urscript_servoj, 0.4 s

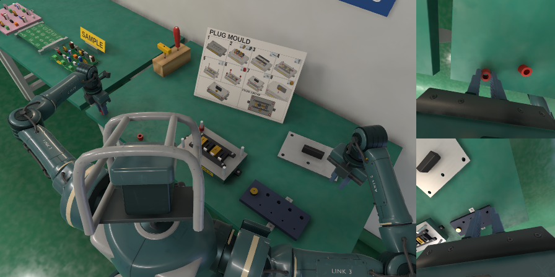R joints 128 75 -104 104 -75 110 59, 381 -401 184, -1 -1 -100, -49 -87 1, 21. L joints 111 72 -119 75 -81 82 -16, 464 533 25, 3 0 -100, -29 -96 -1, 21. Torso joints 258. Base. Camera -173 -188 944, 58 21 -79, 37 -93 2
servoj([2.2265, 1.3171, -1.8157, 1.8179, -1.3121, 1.9187, 1.0384]) # right
rq_move(207) # right
servoj([1.9420, 1.2520, -2.0783, 1.3046, -1.4173, 1.4249, -0.2835]) # left
rq_move(207) # left
set_torso([0.258])
set_base([0.000, 0.000, 0.0000])

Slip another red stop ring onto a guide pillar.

servoj([2.0877, 1.2460, -1.9875, 1.3858, -1.4295, 1.6450, -0.1846]) # left
rq_move(255) # left
set_base([0.000, 0.000, 0.0006])
